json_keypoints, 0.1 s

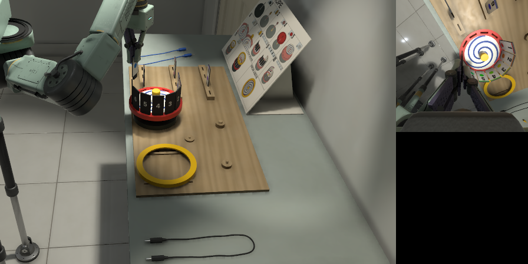R 557 -1 199, 0 0 -100, 86 -50 0, 2. Base. Camera 510 -1135 826, 17 77 -61, 99 -15 9
{"arm": {"points": [557.0, -0.7, 318.8, 547.3, 4.3, 198.8, 566.1, -6.7, 198.8]}, "base": [0.0, 0.0, 0.000]}

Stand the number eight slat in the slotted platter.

{"arm": {"points": [557.0, -0.6, 303.0, 548.1, 3.9, 183.0, 565.3, -6.1, 183.0]}}
